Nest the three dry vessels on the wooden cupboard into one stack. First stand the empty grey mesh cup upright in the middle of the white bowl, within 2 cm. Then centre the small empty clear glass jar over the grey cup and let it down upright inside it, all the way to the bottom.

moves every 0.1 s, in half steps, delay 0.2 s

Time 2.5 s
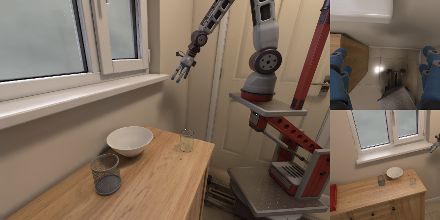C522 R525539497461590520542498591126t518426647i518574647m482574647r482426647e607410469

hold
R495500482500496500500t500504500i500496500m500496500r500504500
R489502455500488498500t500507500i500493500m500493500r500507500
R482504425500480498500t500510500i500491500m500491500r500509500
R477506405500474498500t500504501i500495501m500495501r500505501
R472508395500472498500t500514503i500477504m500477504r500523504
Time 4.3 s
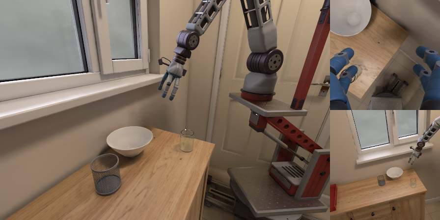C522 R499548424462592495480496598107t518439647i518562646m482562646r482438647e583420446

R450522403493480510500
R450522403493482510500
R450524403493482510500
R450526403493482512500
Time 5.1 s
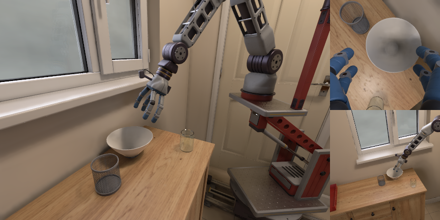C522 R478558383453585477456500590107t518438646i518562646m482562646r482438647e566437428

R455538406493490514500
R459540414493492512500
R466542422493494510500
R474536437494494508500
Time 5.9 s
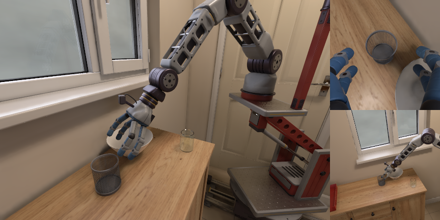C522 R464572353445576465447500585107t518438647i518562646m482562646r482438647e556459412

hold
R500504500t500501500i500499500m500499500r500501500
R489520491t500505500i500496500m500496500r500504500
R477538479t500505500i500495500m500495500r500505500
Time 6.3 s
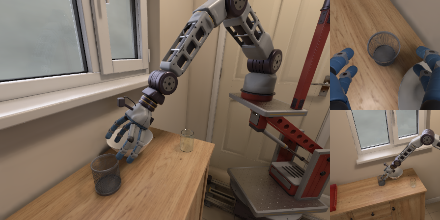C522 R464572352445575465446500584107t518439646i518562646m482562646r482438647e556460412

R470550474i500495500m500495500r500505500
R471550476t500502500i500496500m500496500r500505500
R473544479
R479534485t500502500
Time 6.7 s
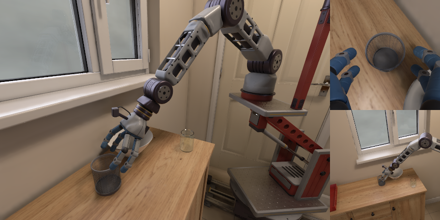C522 R458581348445576464446500584096t518444646i518556646m482556646r482444646e551470409

R490518493t500503501i500491501m500491501r500508501
R496508498t500499500i500499500m500499500r500501500
Rt500501500i500498500m500498500r500502500
Rt500500499i500503500m500503500r500497500
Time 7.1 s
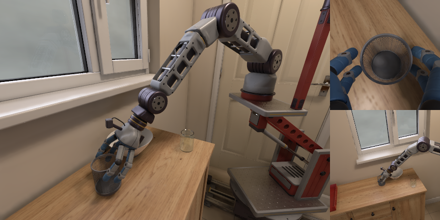C522 R456586346445575464446500584089t518446647i518551647m482551647r482449647e549476407

Rt500501500i500498500m500498500r500501500
Rt500504500i500495500m500495500r500505500
Rt500508500i500491500m500491500r500509500
Rt500510500i500489500m500489500r500511500
Rt500510500i500495500m500495500r500504500
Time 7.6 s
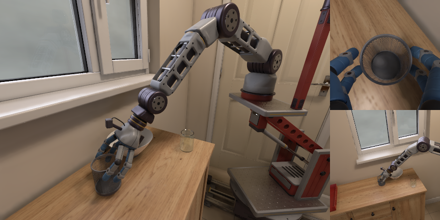C522 R455586346445575464446500584081t518450647i518547647m482547647r482452647e549476407

Rt500507500i500495500m500496500r500505500
Rt500497500m500495499
Ri500494499m500494499r500506499
Rm500495500r500505500
Ri500496500
hold
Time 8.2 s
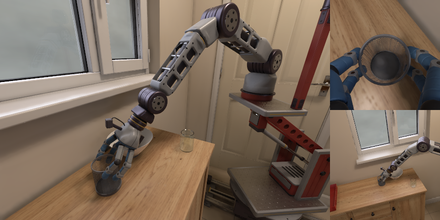C522 R456586346445575464446500584073t518453647i518542646m482541646r482456647e549476407

hold
Rt500503500i500493499m500493499r500510499
Rt500504500i500492499m500492499
Rr500511499
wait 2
R500474500
R500448500
R500416500
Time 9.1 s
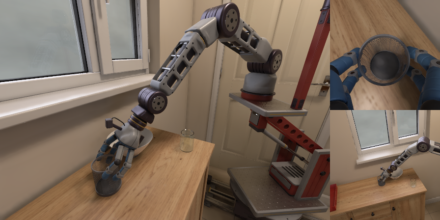C522 R456583346445575464446500584071t518454647i518541646m482540646r482457647e550475408

R500408504
R505400518
R510410535500502500500
R515432561500506500500
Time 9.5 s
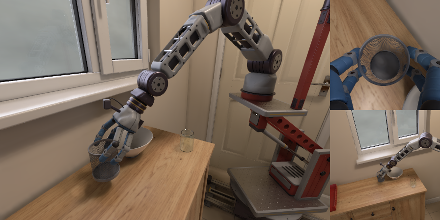C522 R456567347445575464446500584071t518454647i518541646m482540646r482457647e554463411

R521458581500508500500
R521482597502510500500
R523494597502510500500
R521502587502510498500
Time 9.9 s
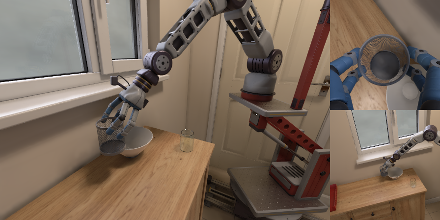C522 R460556363443575467450500587071t518454647i518541646m482540646r482457647e559449420

R518502575500510500500
R516504569500508500500
R516508567500508500500
R513514561500508498500
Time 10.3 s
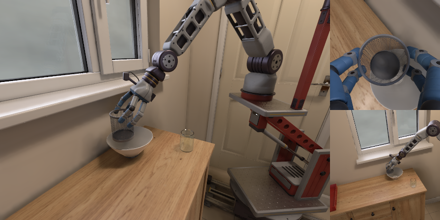C522 R464557381440575472457500590071t518454647i518541646m482540646r482457647e561443427

R508524544
R505526526500502500500
R503520512
hold
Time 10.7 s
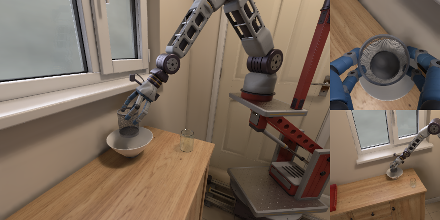C522 R466561389440575473460500591071t518454647i518541646m482540646r482457647e560442430

hold
hold
R500520500500502500500
R498542500
R498554500
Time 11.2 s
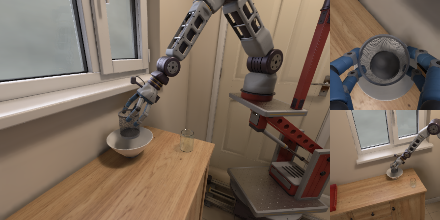C522 R466562389440575473460500592071t518454647i518541646m482540646r482457647e559443430

R498550500
R500548500
R500542500
R500534500
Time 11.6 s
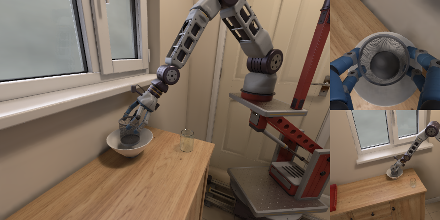C522 R465574389440575474460500592071t518454647i518541646m482540646r482457647e554450428

R500528500
R500522500
R502516500
hold
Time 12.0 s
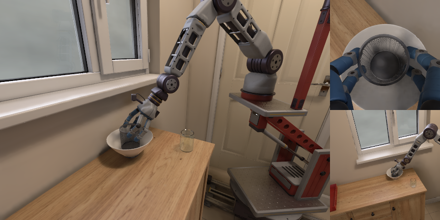C522 R465580389440575474460500592071t518454647i518541646m482540646r482457647e551455427

R500500500
hold
hold
R500500500t500502500i500494500m500494500r500508500
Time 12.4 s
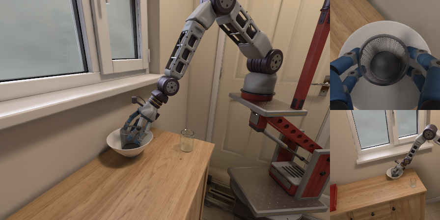C522 R465581389440575474460500592073t518453647i518542646m482542646r482456647e551455426

Rt500501500i500498500m500498500r500503500
Rt500499500i500501500m500501500r500499500
hold
Rt500499500i500501500m500501500r500499500
Rt500498500i500501500m500501500r500499500
Rt500496500i500503500m500503500r500497500
Rt500494500i500508500m500508500r500493500
Rt500491500i500512500m500512500r500491500
Ri500510500m500511500r500492500
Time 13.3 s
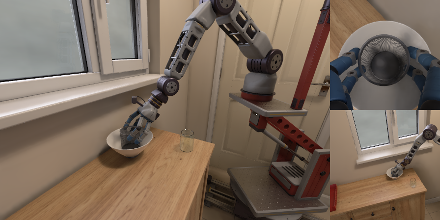C522 R465581389440575474460500592078t518450647i518545646m482544647r482453647e551455426

Rt500497500
hold
Rt500501500
hold
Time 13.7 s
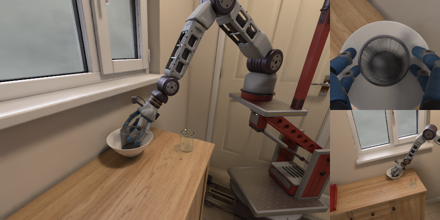C522 R465581389440575474460500592096t518444647i518556647m482556647r482445647e551455426

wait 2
R512464505t500504500i500496500m500497500r500502500
R527426509502500498500t500508500i500493500m500493500r500506500
R547404513506498492500t500510500i500490500m500490500r500509500
R561418513511494483500t500508500i500495500m500495500r500510500
R577442512515488477500t500505500i500495500m500495500r500504500
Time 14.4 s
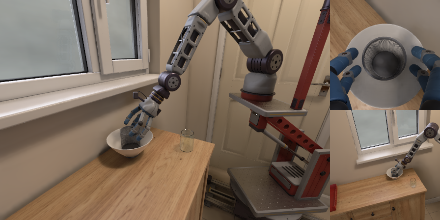C522 R469572390440576475460500592085t518450647i518551647m482551647r482448647e558445429

R583470507519486475500t500493500i500499500m500499500
R587488507520486473500t500497500i500492500m500492500r500506500
R589494507520484471500t500498500i500498500m500498500r500502500
R587498507520482469500t500505500m500498500
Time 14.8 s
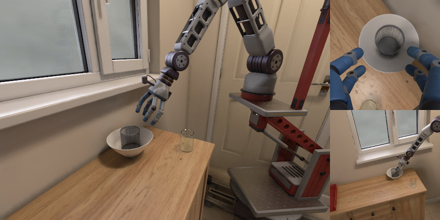C522 R485561393454587479453496588078t518451647i518546647m482546647r482454647e569433431

R587500507520482467500t500504500i500497500m500497500r500503500
R588500505518482469500t500501500i500501500m500501500r500499500
R590500505518480469500t500502500m500501500
R591512507516480471500
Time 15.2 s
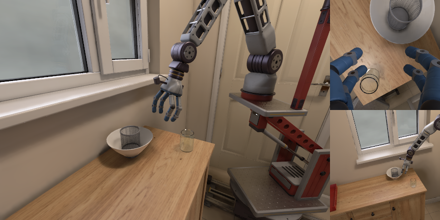C522 R504561395476596488441495581071t518455647i518542647m482542647r482458647e575429431

R589528507517482473500
R570546504513486479500
R542560502507492486500
R518560503504496492500
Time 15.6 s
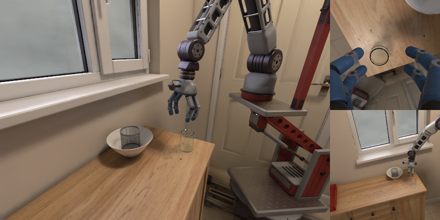C522 R523565396495600498431498572071t518456647i518543647m482543647r482456647e576429428

R506548502
R502528500
R500512500
hold
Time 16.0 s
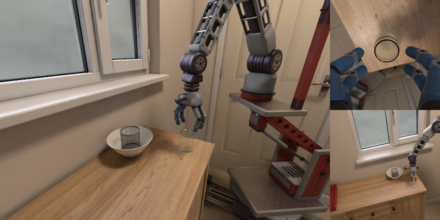C522 R527576397500600501429500570071t518456647i518543647m482543647r482456647e571435424

hold
R496516500i500499500m500499500r500501500
R494532500498498502500t500504500i500496500m500496500r500504500
R494538500t500505500i500495500m500495500r500505500
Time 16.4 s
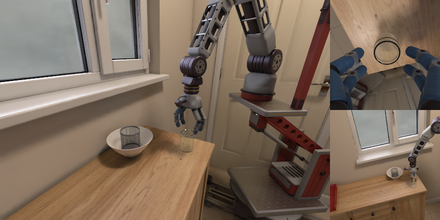C522 R527577397500600500429500570071t518456647i518543647m482543647r482456647e570436424

R498530500t500505500i500495500m500495500r500505500
R500520500t500502500
Rt500506499i500491499m500491499r500509499
R500500500t500501500i500499500m500499500r500501500
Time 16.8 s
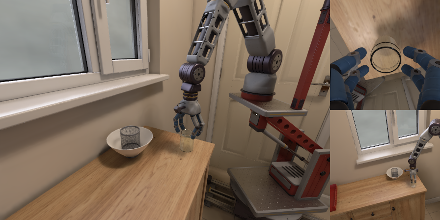C522 R526584397500600500428500569061t518462647i518538647m482538647r482462647e567440422

hold
Rt500501500i500499500m500499500r500502500
Rt500506500i500495500m500495500r500505500
Rt500509500m500495500
Rt500505500i500495500m500495500r500505500
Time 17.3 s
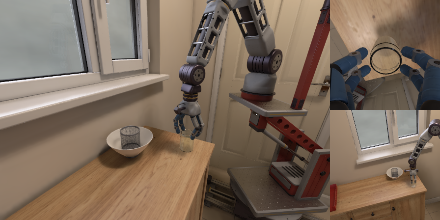C522 R526584397500600500428500569052t518466647i518534646m482534646r482466647e567440422

Rt500505500i500495500m500501500r500505500
Rt500501500i500495500
Rt500504499i500496499m500494499r500505499
Rt500507498i500490498m500488498r500510498
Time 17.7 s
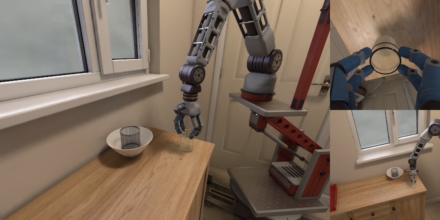C522 R526584397500600500428500569044t518471647i518531647m482533647r482470647e567440422

Rt500510497i500486496m500485497r500514496
hold
Ri500487497
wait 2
R500482500
R500462500
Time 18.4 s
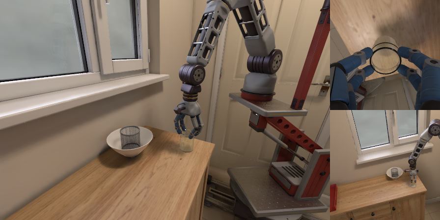C522 R526584397500600500428500569041t519472646i518529646m482531646r482471646e567440422

R500432500
R498414500502500502500
R488396497502502504500
R475396491502502506500
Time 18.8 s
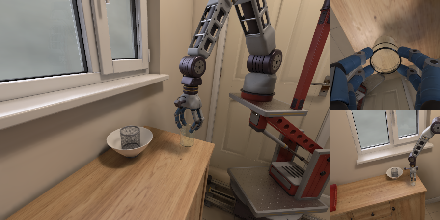C522 R526572397499600500428499569041t519472646i518529646m482531646r482471646e573432426

R451406485504504508500
R429424480505506510500
R406452473505506510500
R396472472505506510500
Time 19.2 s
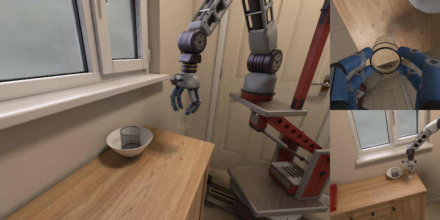C522 R516553394493600502430494571041t519472646i518529646m482531646r482471646e580426429

R390492468507506510500
R390498470505506510500
R390502474504506508500
R395502480502506506500
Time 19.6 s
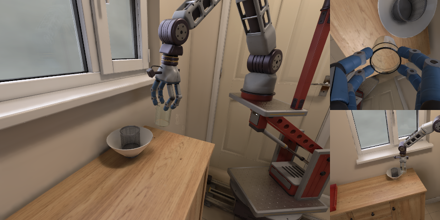C522 R494549388487599506434487574041t519472646i518529646m482531646r482471646e570435425

R405504487500506504500
R420506495500506502500
R436506504500504502500
R454506509500504502500
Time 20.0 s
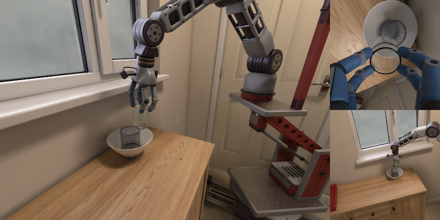C522 R474550385486599508438485577041t519472646i518529646m482531646r482471646e559449421

R474502509
hold
hold
hold
